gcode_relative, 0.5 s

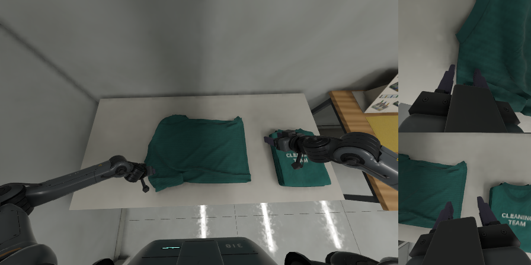R 410 -356 274, 49 13 -86, 27 -96 1, 59. L 290 300 22, 8 2 -100, 21 -98 0, 45. Base. Camera 216 -2 865, 36 -1 -93, -3 -100 0

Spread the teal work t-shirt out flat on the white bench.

T2 G91 G1 X0.0 Y0.1 Z-8.0 A0.0 B0.1 C0.2 S45.1
